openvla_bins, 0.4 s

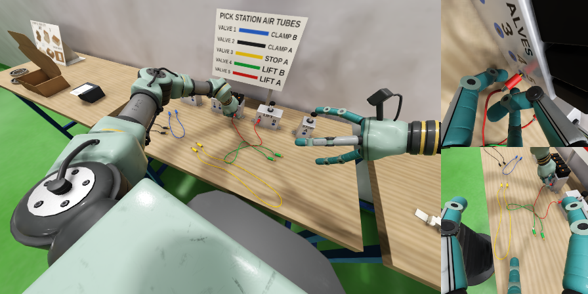R 246 -23 382, -63 -4 78, 77 -15 62, 142, tips 0 -82 147, 71 41 147, -71 41 147. L 83 -190 848, 35 24 91, 31 -94 13, 30, tips 0 -28 101, 18 -9 146, -18 -10 146. Base. Head 33 52. Camera 606, 0 -61 -79

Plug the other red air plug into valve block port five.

128 128 128 128 128 128 255 128 128 128 128 128 128 128 128 128 125 135 124 130 128 126 52 128 127 130 128 128 128 128 128 128 128 128 128 128 128
